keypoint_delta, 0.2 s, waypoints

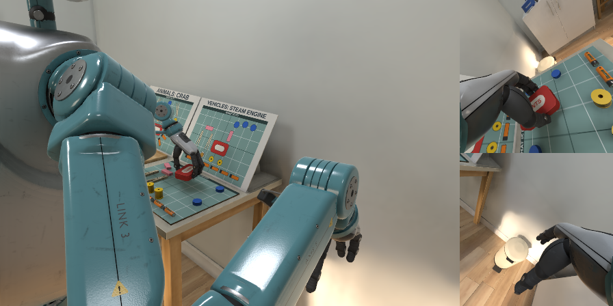R 188 357 423, 0 100 0, 71 0 70, 96, tips 15 -12 123, 21 106 124, 4 106 125. L -131 429 967, -1 100 1, -91 -1 42, 50, tips 15 -14 124, 23 -79 125, 6 -79 125. Base. Camera 1242, 2 34 94, 100 -4 0

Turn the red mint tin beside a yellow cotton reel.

R500500500 L485500498510501476493499520t503462489i498521496m499520494 B500500500
